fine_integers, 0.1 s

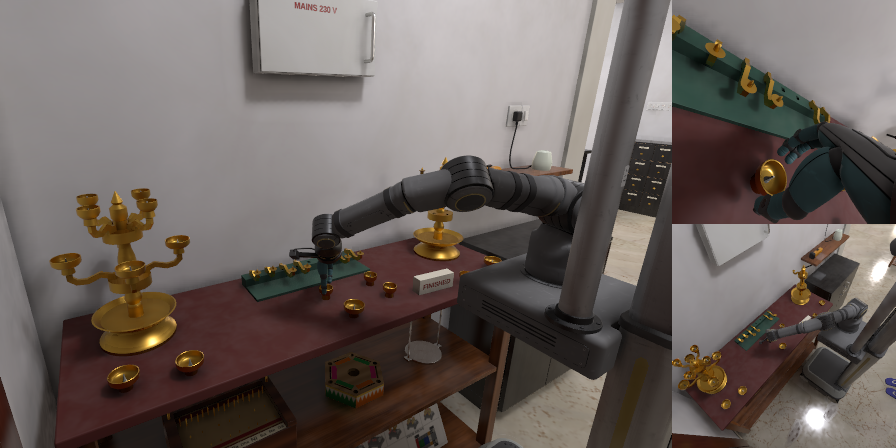R 452 369 41, 0 0 -100, 80 -60 0, 50, tips 13 8 104, 20 71 105, 5 71 105. Base. Camera -350 845 523, 80 -51 -32, -53 -85 1
45159,36946,4064,-28065,-14084,59,4995,1295,822,10445,1989,7057,10494,501,7097,10539,0,0,0

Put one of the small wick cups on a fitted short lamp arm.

45220,36914,3157,-28064,-14085,59,4593,1245,997,10446,1990,6825,10542,501,6926,10537,5,1,0
